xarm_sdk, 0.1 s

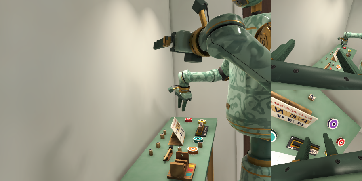R 338 -402 172, 15 -26 -95, 51 -81 30, 34. L 362 365 549, 48 -88 -7, -87 -45 -20, 110. Base. Camera 371 1058 553, 17 -97 -17, -98 -15 -9
right.set_servo_cartesian([338.0, -402.2, 172.0, 162.4, 0.9, 31.8])
right.set_gripper_position(261)
left.set_servo_cartesian([362.0, 365.3, 549.0, -108.6, -77.5, -133.3])
left.set_gripper_position(850)
base.move(0.0, 0.0, 0.0)

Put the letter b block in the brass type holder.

right.set_servo_cartesian([359.0, -400.2, 172.8, 163.5, -4.0, 23.9])
left.set_servo_cartesian([362.3, 365.5, 548.9, -108.6, -77.6, -133.4])
base.move(0.0, -0.2, 0.0)
